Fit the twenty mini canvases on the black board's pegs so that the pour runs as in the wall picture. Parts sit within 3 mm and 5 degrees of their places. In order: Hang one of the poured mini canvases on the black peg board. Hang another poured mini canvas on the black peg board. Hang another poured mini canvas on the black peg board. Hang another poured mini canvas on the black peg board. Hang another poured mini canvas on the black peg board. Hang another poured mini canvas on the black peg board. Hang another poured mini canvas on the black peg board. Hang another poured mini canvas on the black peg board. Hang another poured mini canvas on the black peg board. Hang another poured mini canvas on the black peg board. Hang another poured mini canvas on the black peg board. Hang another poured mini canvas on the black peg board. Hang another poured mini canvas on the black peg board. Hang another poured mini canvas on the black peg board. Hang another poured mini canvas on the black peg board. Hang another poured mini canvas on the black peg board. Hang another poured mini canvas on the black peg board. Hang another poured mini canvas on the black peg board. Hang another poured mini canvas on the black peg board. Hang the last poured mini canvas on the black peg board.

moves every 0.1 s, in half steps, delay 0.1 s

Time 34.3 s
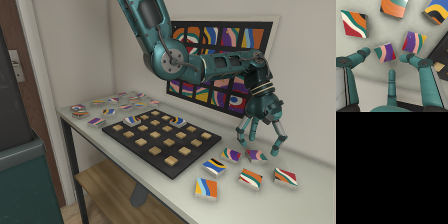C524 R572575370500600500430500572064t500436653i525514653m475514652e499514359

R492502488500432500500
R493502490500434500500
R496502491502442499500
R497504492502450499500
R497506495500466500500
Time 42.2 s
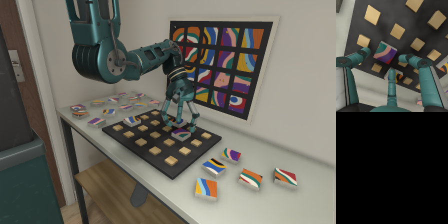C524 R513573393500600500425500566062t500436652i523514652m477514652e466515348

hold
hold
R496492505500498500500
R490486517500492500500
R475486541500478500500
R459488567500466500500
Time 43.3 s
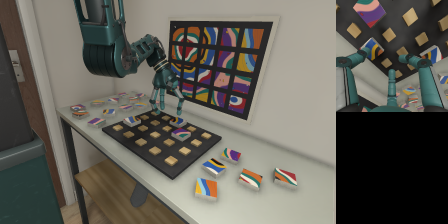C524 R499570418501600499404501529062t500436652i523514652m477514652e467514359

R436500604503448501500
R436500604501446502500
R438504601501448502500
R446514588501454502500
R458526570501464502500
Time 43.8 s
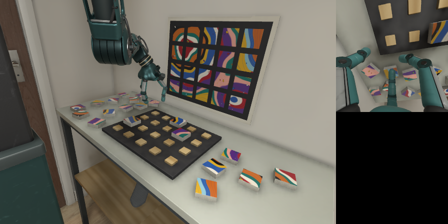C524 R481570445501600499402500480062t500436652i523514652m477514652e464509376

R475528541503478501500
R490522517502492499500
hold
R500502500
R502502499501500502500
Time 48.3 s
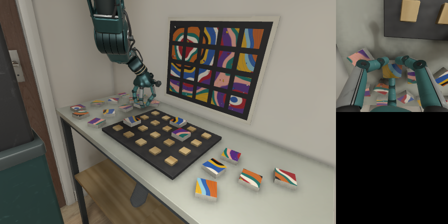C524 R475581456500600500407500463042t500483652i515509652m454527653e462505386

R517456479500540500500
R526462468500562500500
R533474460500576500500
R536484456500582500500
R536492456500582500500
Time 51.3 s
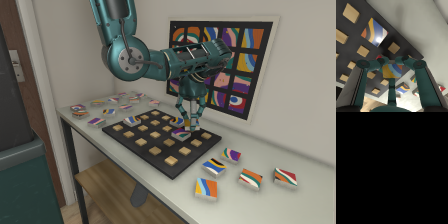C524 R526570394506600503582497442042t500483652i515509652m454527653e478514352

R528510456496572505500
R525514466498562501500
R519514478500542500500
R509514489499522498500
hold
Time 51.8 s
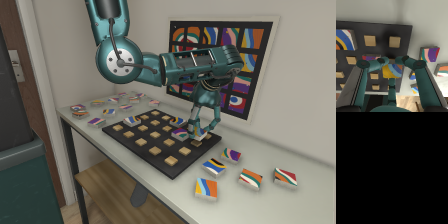C524 R533572383500600500535500406042t500483652i515509652m454527653e476514349

R500504500
hold
hold
R500508500
R501518502
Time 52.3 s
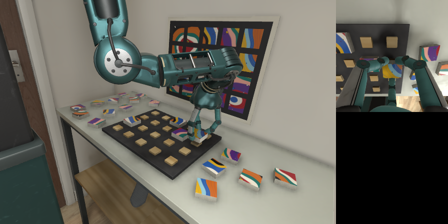C524 R533574383501600500532499405042t500483652i515509652m454527653e475514349

R501522502501500502500
R501522502
R500518500
R500514500
hold
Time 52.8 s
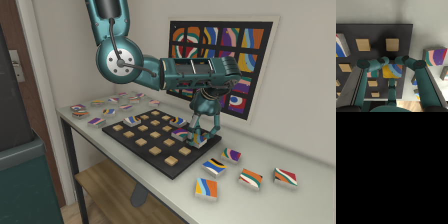C524 R533579383500600500532500405042t500483652i515509651m454527653e476514349

hold
hold
Rt500490499i506503499m488507499
Rt500493498m487508499
Rt500493498m487508499
Rt500495501i508505501m493504499
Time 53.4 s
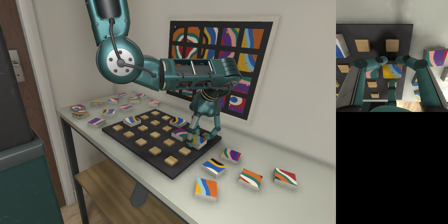C524 R533580383500600500532500405053t500477651i518510650m447531653e476514349

Rt500497502i505503501m501499500
Ri503502502m504498501
Rt500500501
Rt500500501
hold
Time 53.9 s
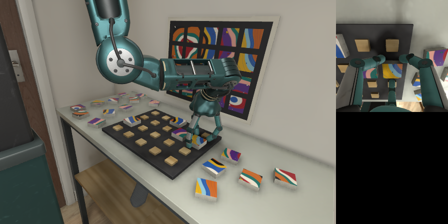C524 R533580383500600500532500405063t500473652i524514652m444533653e476514349

Rm501499500
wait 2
R500488500
R501476497
R506466491
R515462480
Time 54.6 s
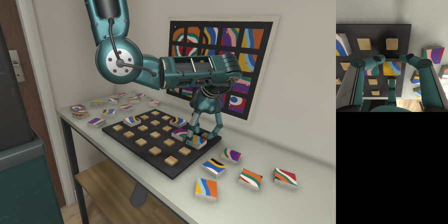C524 R534576382500600500532500405062t500473653i524514653m445532653e476514349

R538466457500498500500
R560474432500494500500
R573486416500492500500
R578496408499492498500
R578502408499494498500
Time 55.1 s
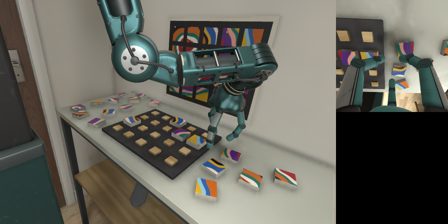C524 R547570367500600501536501407062t500473653i524514653m445532653e485512347

R576506412499494498500
R562516424498494501500
R547524441498494501500
R528524466
R511520488
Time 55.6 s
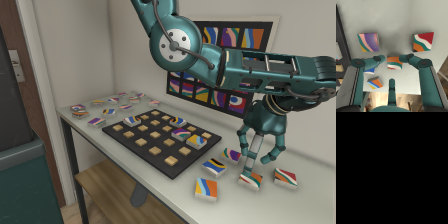C524 R563574347500600501541501409062t500473653i524514653m445532653e505505340

R501512497
hold
hold
R500510500500498500500
R500522500
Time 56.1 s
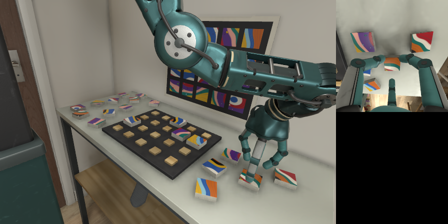C524 R564576346500600500541500409062t500473653i524514653m445532653e507503339

R500526500
R500526500
R500524500
R500518500
R500510500
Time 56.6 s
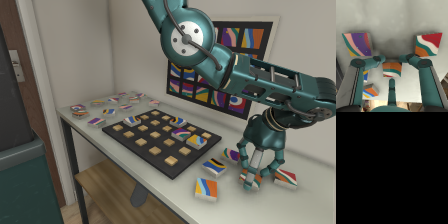C524 R564583346500600500542500409062t500473653i524514653m445532653e510502339

hold
hold
hold
Rt500508500i493496500m514492500
hold
Rt500506500m513492500
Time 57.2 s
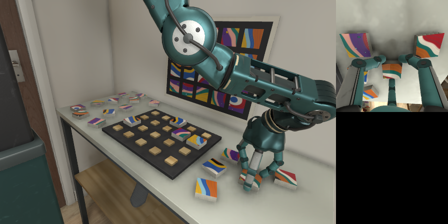C524 R564583346500600500542500409053t500477653i521512653m451528653e510501339

Rt500503500m512493500
Rt500503499i495497499m513492499
Rt500505498i493496498
Rt500506497i492495497
Rt500507497i491495496
Rt500507497i490494495
hold
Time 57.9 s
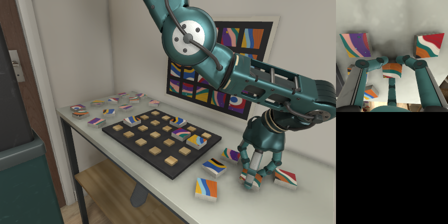C524 R564583346500600500542500409044t500481652i517510653m455526653e510501339

hold
R500488500
R500476500
R498464504
R492458510
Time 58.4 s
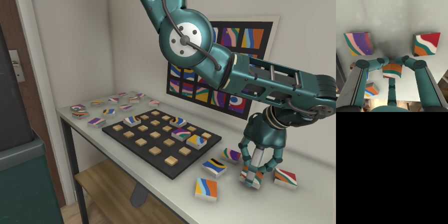C524 R564580346500600500542500409042t500482651i515509652m454527653e509502339

R475454534500502500500
R458454560500504500500
R443470583
R433486597500502500500
R429496602500504500500
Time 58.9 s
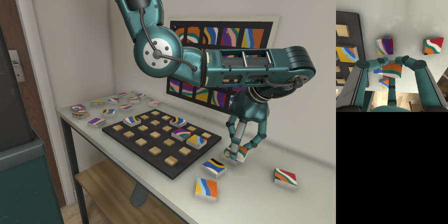C524 R554570360501600500540500408042t500482651i515509652m454527653e497509344

R428500600501504502500
R428500600
R431500601503504501500
R431500601
R431500601500504500500
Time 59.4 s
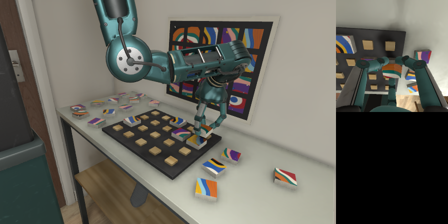C524 R535570387500600500537500407042t500483651i515509652m454527653e480513350

R431500601500504500500
R431502601503504501500
R431502601503504501500
R431504598
R439508588503504501500
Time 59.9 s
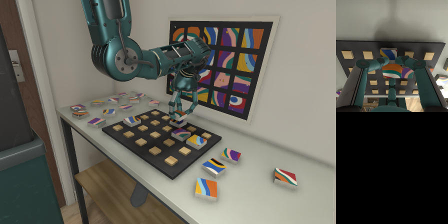C524 R516570414500600499534499406042t500483651i515509652m454527653e473514353

R451514574
R469518547500502500500
R486518522
R496512505
R501504502
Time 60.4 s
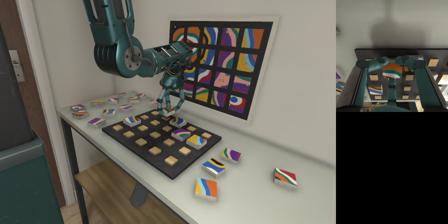C524 R507574428500600499532499405042t500483651i515509652m454527653e474514358

hold
hold
R498508501
R498518501500502500500
R498524501
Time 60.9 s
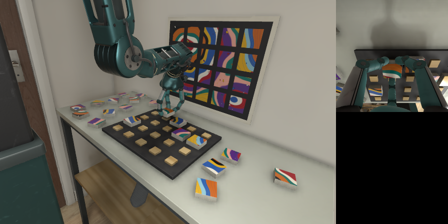C524 R507575428500600500532500405042t500483651i515509652m454527653e474514358

R500522500
R500516500
R500512500
hold
hold
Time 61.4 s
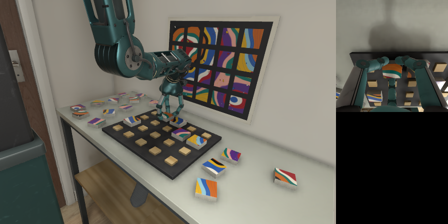C524 R507580428500600500531500405042t500483651i515509652m454527653e474514358

R500500500
hold
Rt500490500i506504500m490506500
Rt500492499i506503499m486508499
Rt500493498
Rt500495500i507504500
Rt500498502i505503501m501500500
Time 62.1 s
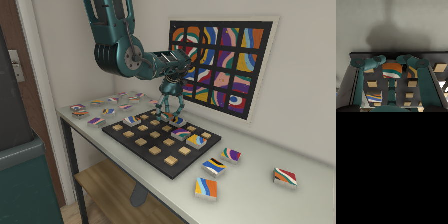C524 R507580428500600500531500405059t500475650i520511651m443533653e474514358

Ri503502501m503498500
Rm504498500
Ri500500501
hold
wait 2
R500488500
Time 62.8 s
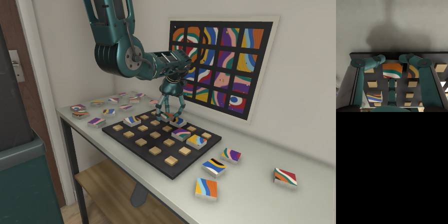C524 R507580428500600500531500405063t500473652i524514653m445532652e474514358

R500476500
R493466505
R480464509500498500500
R454466524500494500500
R428474540500492500500
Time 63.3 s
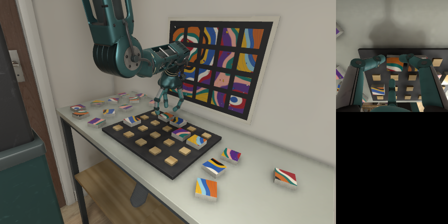C524 R504573429500600500532500405062t500473652i524514653m445532652e473514358

R410484549500490500500
R402494552501488502500
R401498553501488502500
R402500552501488502500
R402502552501488502500
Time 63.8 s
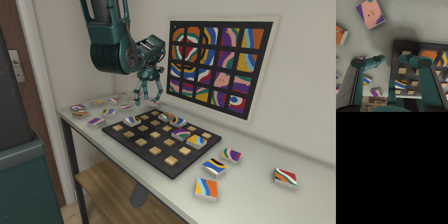C524 R479570443500600500541500409062t500473652i524514653m445532652e470513362

R404506551500488500500
R417516545500490500500
R433526536501492502500
R461526522501494502500
R484520508
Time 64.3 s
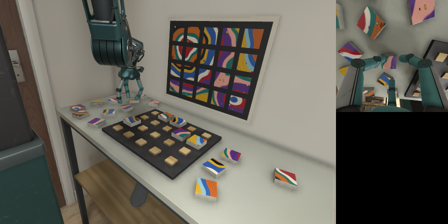C524 R458574455500600500550500413062t500473652i524514653m445532653e465511373

R498510501
hold
hold
hold
R497510499
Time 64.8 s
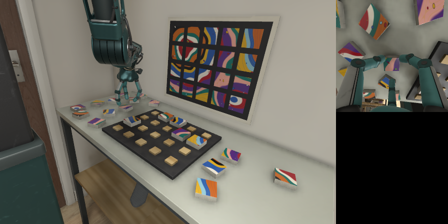C524 R457576455500600500550500414062t500473652i524514653m445532653e465510374

R497522499
R497526499
R498526501
R500522500
R500518500
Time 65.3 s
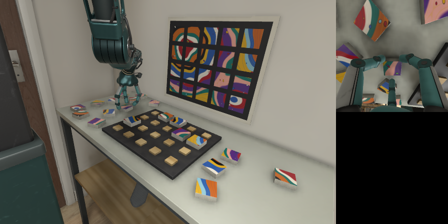C524 R456581455500600500550500414062t500473652i524514653m445532653e465510375

R500510500
hold
hold
Rt500507500i493496500m509495500
Rm514492500
Rt500506500m513492500
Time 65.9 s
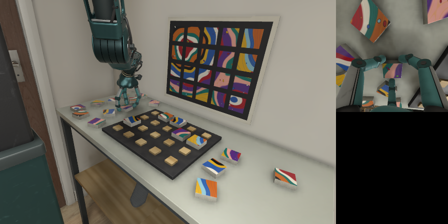C524 R456583455500600500550500414055t500476652i521512653m449530653e465510376

Rm512493500
Rt500503500i497498499m513493499
Rt500504500i496497499
Rt500505499i494497498m512493498
Rt500506498i493496498
Rt500506497i492495497
Rt500506496i491495496
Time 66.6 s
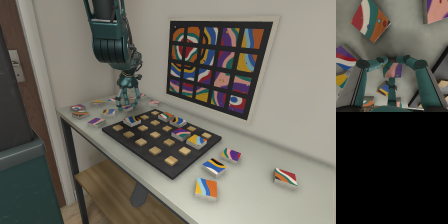C524 R456583455500600500550500414045t500480653i518510653m455526653e465510376

hold
hold
R500488500
R499476498
R501466494500496500500
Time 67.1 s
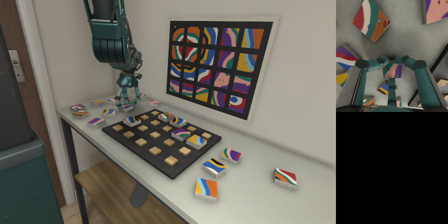C524 R456582455500600500550500414042t500482651i515509652m454527652e465510375

R501460487500490500500
R499454467500474500500
R498456441500458500500
R497470422500446500500
R496484416498440501500
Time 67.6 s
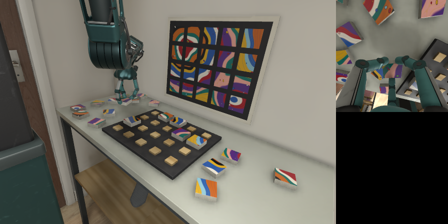C524 R456571446500600501569501428042t500482651i515509652m454527652e465512368

R496494413497436499500
R497500415497436499500
R496502413498436501500
R498502412498436501500
R497504410500436500500
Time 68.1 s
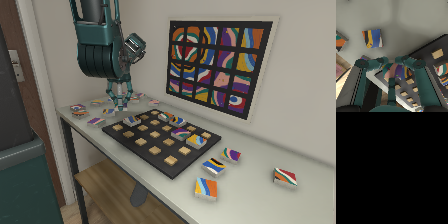C524 R455570423500600501597500478042t500482651i515509652m454527652e465515354

R496506413500436500500
R497510422497442499500
R498516436497452499500
R499518460497470499500
R499516481497486499500
